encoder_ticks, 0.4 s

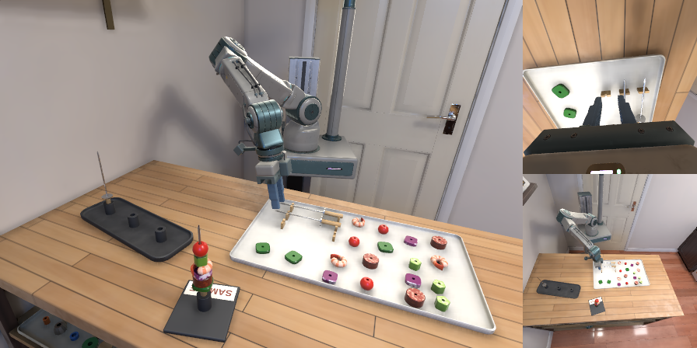R joints 60 57 72 101 -50 61 -47, 573 -83 74, 5 19 -98, -95 30 1, 29. Torso joints 546. Camera 1259 -88 471, -90 -5 -42, -7 100 3
2726,2699,2863,3195,1483,2740,1516,29,546

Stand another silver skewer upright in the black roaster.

2751,2761,2919,3265,1532,2611,1521,29,545
